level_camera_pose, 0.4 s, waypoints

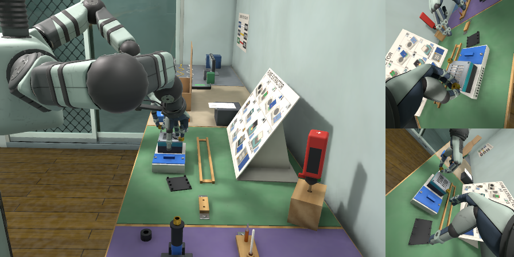R -39 365 842, 0 100 1, 26 -1 97, 81, tips 13 -10 103, 20 90 104, 5 90 105, -8 34 55. L -95 396 1040, 1 100 0, -86 1 50, 10, tips 13 -26 104, 20 -51 105, 5 -48 105, -8 -36 47. Base. Camera 495, 1 36 93, 100 -3 0
R490591461500600501526499597081t500500500i500500500m500500500r500500500 L476599510501600500414501550010t500500500i500500500m500500500r500500500 B500500500

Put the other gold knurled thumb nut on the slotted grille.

L477601510500600500414500550000t501487495i498508497m499506497
